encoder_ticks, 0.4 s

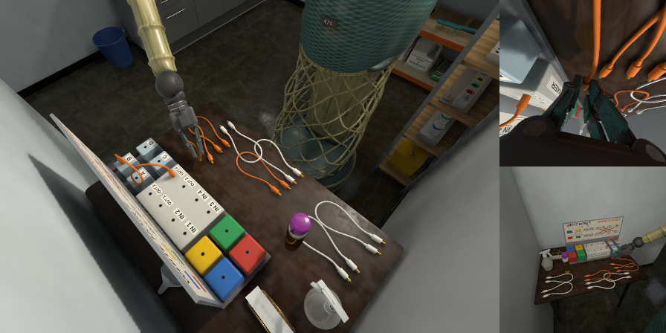R joints 110 48 37 112 123 8 -39, 711 -151 74, 29 63 -72, -91 41 0, 15. Torso joints 661. Base. Camera 951 336 801, -36 -35 -86, -65 76 -4
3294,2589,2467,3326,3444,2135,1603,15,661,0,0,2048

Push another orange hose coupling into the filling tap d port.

3456,2610,2472,3366,3480,2351,1600,7,660,0,0,2048
